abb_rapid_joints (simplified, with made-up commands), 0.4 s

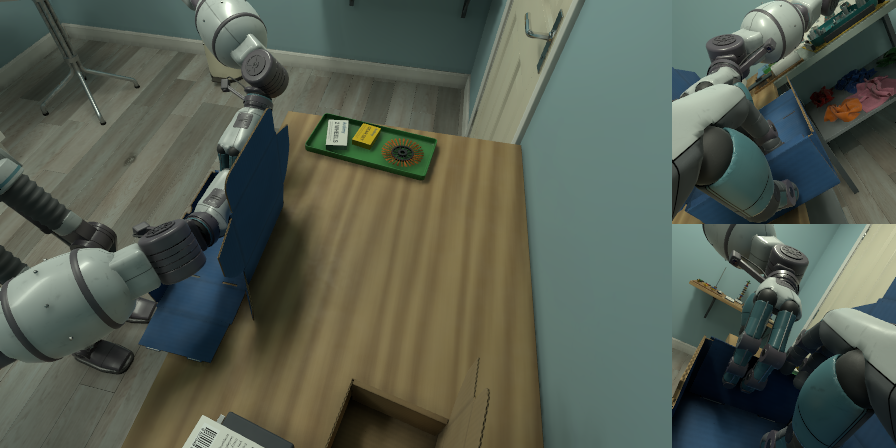R joints 54 33 -50 96 100 -40 -56, 653 69 863, 9 57 -81, 21 79 58, 66, tips 21 17 154, 30 108 155, 6 99 154. L joints 72 54 -73 98 122 -49 -76, 606 127 847, -1 -34 -94, 2 94 -34, 7, tips 21 -45 153, 29 -72 154, 6 -72 153. Torso joints 496. Base. Camera 972 -471 1529, -14 61 -78, 97 23 0
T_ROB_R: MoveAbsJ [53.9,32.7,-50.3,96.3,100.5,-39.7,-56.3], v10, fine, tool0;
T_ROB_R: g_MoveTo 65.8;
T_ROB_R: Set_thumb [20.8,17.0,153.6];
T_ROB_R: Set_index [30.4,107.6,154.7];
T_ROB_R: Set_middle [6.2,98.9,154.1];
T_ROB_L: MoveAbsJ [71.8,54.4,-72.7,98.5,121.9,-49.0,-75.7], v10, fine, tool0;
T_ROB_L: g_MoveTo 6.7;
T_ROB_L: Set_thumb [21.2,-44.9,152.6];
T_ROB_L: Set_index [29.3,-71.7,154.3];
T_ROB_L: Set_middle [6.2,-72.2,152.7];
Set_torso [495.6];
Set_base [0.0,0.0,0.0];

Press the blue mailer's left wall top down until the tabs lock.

T_ROB_R: MoveAbsJ [54.9,32.7,-52.1,95.3,97.8,-39.8,-54.1], v40, fine, tool0;
T_ROB_R: g_MoveTo 50.9;
T_ROB_R: Set_thumb [20.9,17.1,153.6];
T_ROB_R: Set_index [28.3,77.3,150.7];
T_ROB_L: MoveAbsJ [71.8,54.3,-72.6,98.1,122.2,-49.3,-76.0], v20, fine, tool0;
T_ROB_L: g_MoveTo 0.0;
T_ROB_L: Set_thumb [23.0,-52.6,150.6];
T_ROB_L: Set_index [29.9,-64.5,151.9];
T_ROB_L: Set_middle [6.4,-67.3,150.4];
Set_torso [494.4];
Set_base [0.1,0.0,0.0];
